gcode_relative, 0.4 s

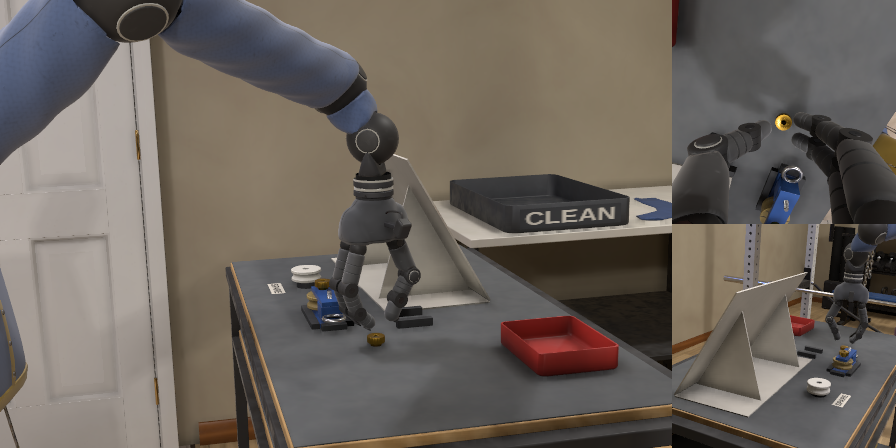R 782 -55 72, 0 0 -100, -89 -45 0, 27, tips 0 -28 177, 15 22 178, -15 22 179. Camera 721 -1333 464, 0 98 -20, 100 -1 -3

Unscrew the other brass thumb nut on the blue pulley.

G91 G1 X-7.5 Y16.0 Z31.1 A-0.4 B-0.2 C-40.8 S44.3
M100 (thumb) 0.0 -0.7 0.0
M100 (index) 0.0 3.9 0.0
M100 (middle) 0.0 3.1 -0.2
